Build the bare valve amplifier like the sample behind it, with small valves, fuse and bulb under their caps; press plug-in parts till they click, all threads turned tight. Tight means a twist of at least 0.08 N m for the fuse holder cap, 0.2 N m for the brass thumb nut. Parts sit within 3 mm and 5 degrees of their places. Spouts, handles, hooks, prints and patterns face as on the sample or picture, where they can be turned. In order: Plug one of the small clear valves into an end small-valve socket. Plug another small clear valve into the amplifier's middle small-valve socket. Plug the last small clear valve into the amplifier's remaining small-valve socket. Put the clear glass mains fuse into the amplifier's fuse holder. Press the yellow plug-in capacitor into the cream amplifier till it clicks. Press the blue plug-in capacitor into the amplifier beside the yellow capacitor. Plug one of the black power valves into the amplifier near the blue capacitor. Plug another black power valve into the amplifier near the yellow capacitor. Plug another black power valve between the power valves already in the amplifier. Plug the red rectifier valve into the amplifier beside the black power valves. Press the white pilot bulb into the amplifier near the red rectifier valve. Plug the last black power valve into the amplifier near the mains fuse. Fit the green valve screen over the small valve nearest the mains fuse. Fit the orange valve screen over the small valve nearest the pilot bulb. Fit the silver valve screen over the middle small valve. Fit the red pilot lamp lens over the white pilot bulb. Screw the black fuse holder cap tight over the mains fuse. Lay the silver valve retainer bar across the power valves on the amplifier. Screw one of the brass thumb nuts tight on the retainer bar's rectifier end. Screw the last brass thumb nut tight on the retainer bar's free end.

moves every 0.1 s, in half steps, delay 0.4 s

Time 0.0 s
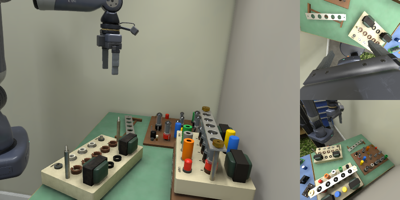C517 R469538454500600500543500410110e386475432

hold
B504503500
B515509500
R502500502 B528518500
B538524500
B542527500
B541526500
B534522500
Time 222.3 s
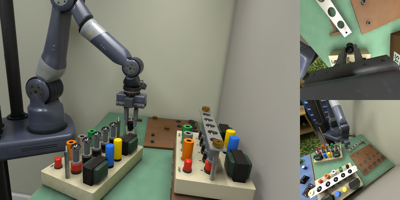C517 R488592457500600500599500489023e426478470

R436496465498448500500
R455506476500476502500
R476508487500490502500
R493502495
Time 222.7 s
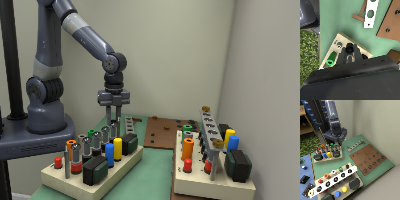C517 R472588448500600501587499549023e412475471

hold
hold
R500500500
hold
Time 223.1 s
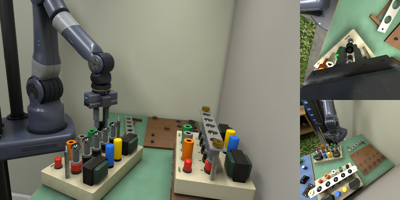C517 R463589443500600500577500564023e406474472

R502504502
R503512505
R504520503
R502524500
R500522500
R500516500
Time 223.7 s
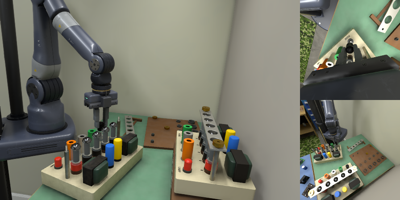C517 R463589443500600500577500564023e406474472

R500514502
R500512500
R500510500
R500512500
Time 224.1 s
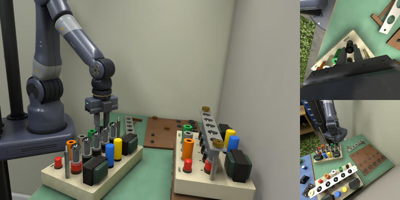C517 R464594443500600500577500564023e410475470

R500510500
hold
hold
R500504500500546500500
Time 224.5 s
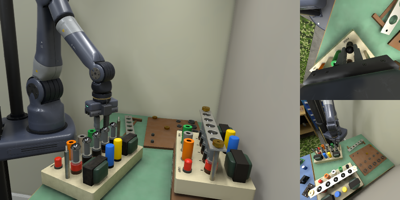C517 R464597444500600500577500564023e412475469

R500504500500590500500
R500504500500608500500
R500504500500608500500
R500504500500608500500
R500504500500610500500
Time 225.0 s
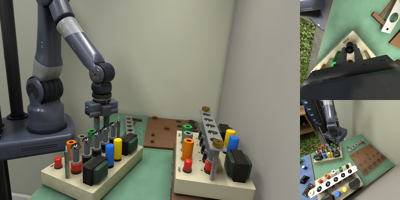C517 R464597443500600500585500553023e413475468

R500504502500610500500
R500504502500608500500
R500504502500606500500
R502504500500608500500
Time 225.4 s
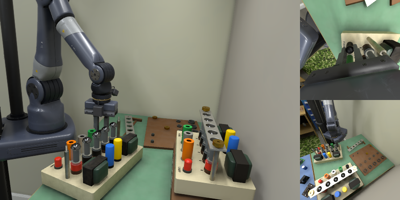C517 R464597443500600500597500476023e413475468

R502504500500608500500
R502504500500610500500
R502504500500608500500
R502504500500608500500
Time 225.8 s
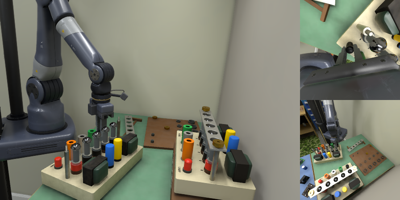C517 R463597444500600500549500413023e413475468

R502504500500608500500
R502504500500608500500
R502504500500608500500
R502504498500608500500
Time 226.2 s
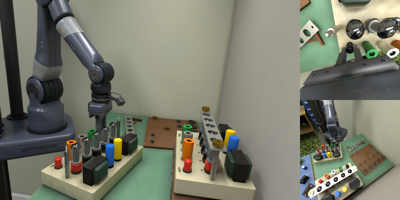C517 R463597444500600500471500404023e413475469

R502504498500608500500
R502504498500610500500
R502504498500610500500
R500504498500610500500
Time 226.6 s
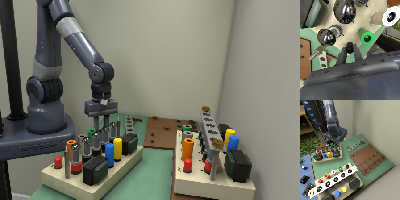C517 R463597444500600500411500454023e413475469

R500504498500608500500
R500504498500608500500
R500504498500608500500
R500504498500608500500
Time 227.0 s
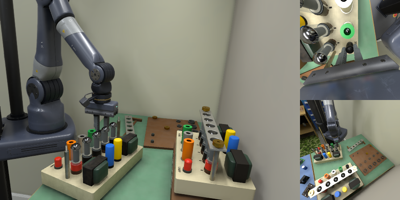C517 R464597444500600500406500534023e413475469

R500504498500608500500
R500504498500600500500
R500504500500564500500
R500504500500524500500
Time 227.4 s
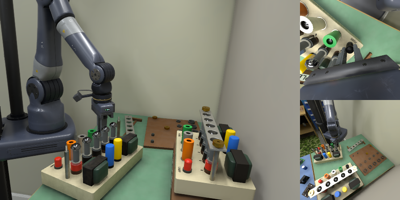C517 R464597444500600500459500591023e413475468

hold
hold
R500504500500500500510
R500504500500500500509
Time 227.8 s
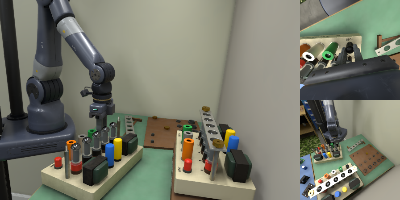C517 R464597444500600500524500597023e413475468

hold
hold
R500498500500478500500
R498498500500436500500
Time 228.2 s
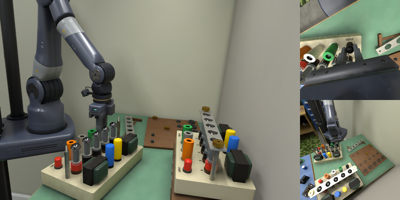C517 R464598444500600500526500597029e413475468

R498498500500406500500
R500498500500396500500
R500498500500396500500
R500500500500396500500
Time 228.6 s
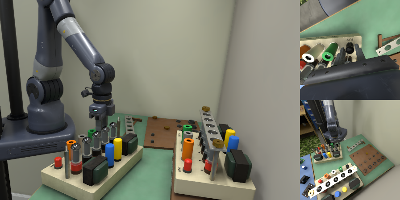C517 R464598444500600500519500598032e413475468

R498500500500396500500
R500500500500394500500
R500500500500398500500
R500500500500398500500
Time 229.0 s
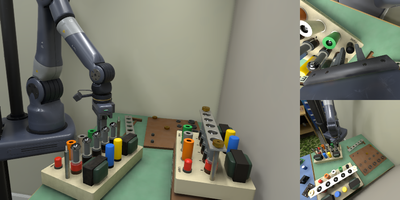C517 R464598444500600500448500585032e413475468

R500500500500398500500
R500500500500396500500
R500500500500394500500
R500500500500396500500
